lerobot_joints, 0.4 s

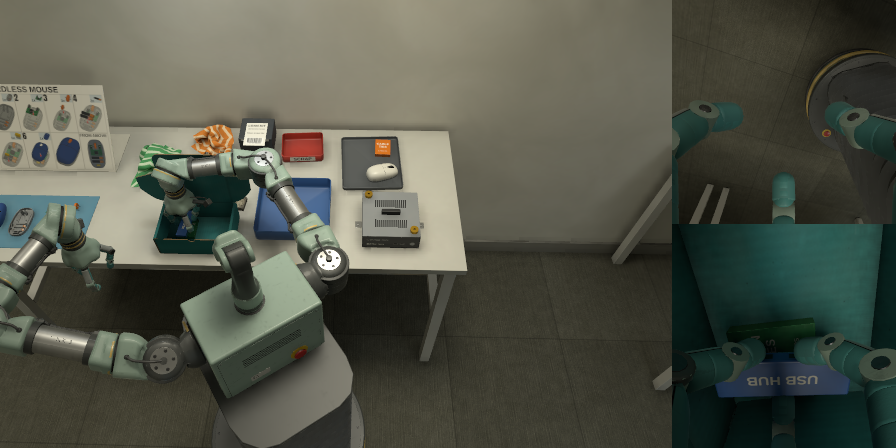R joints 95 8 -95 73 -117 106 102, 555 1 54, 0 0 -100, -33 94 0, 34, tips 0 -23 144, 18 6 144, -29 16 147. L joints 123 55 -108 113 -106 112 -57, 428 292 173, 0 0 -100, 25 -97 0, 64, tips 0 40 147, 35 -20 146, -35 -20 146. Torso joints 249. Base. Camera -576 140 1413, 51 -31 -80, -53 -85 -1
{"right_j1.pos": 95.1, "right_j2.pos": 8.0, "right_j3.pos": -95.2, "right_j4.pos": 73.0, "right_j5.pos": -117.3, "right_j6.pos": 105.6, "right_j7.pos": 101.7, "right_grip.pos": 24, "right_thumb_x.pos": 0.0, "right_thumb_y.pos": -23.3, "right_thumb_z.pos": 144.4, "right_index_x.pos": 18.1, "right_index_y.pos": 6.2, "right_index_z.pos": 144.0, "right_middle_x.pos": -28.9, "right_middle_y.pos": 16.1, "right_middle_z.pos": 146.6, "left_j1.pos": 123.2, "left_j2.pos": 55.1, "left_j3.pos": -108.4, "left_j4.pos": 112.6, "left_j5.pos": -106.2, "left_j6.pos": 112.0, "left_j7.pos": -57.2, "left_grip.pos": 45, "left_thumb_x.pos": 0.0, "left_thumb_y.pos": 40.4, "left_thumb_z.pos": 146.6, "left_index_x.pos": 34.6, "left_index_y.pos": -20.3, "left_index_z.pos": 146.5, "left_middle_x.pos": -34.6, "left_middle_y.pos": -20.3, "left_middle_z.pos": 146.5, "t1.pos": 248.7, "forward.pos": 0.0, "left.pos": 0.0, "turn_left.pos": 0.0}

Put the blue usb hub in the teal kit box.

{"right_j1.pos": 92.9, "right_j2.pos": 8.1, "right_j3.pos": -95.6, "right_j4.pos": 73.5, "right_j5.pos": -118.3, "right_j6.pos": 103.7, "right_j7.pos": 103.1, "right_grip.pos": 24, "right_thumb_x.pos": 0.0, "right_thumb_y.pos": -24.4, "right_thumb_z.pos": 144.4, "right_index_x.pos": 19.1, "right_index_y.pos": 6.3, "right_index_z.pos": 144.0, "right_middle_x.pos": -29.1, "right_middle_y.pos": 16.9, "right_middle_z.pos": 146.6, "left_j1.pos": 123.2, "left_j2.pos": 55.1, "left_j3.pos": -108.4, "left_j4.pos": 112.6, "left_j5.pos": -106.2, "left_j6.pos": 112.0, "left_j7.pos": -57.2, "left_grip.pos": 46, "left_thumb_x.pos": 0.0, "left_thumb_y.pos": 39.7, "left_thumb_z.pos": 146.2, "left_index_x.pos": 34.9, "left_index_y.pos": -20.6, "left_index_z.pos": 146.5, "left_middle_x.pos": -34.9, "left_middle_y.pos": -20.6, "left_middle_z.pos": 146.5, "t1.pos": 248.7, "forward.pos": 0.1, "left.pos": 0.0, "turn_left.pos": 0.0}
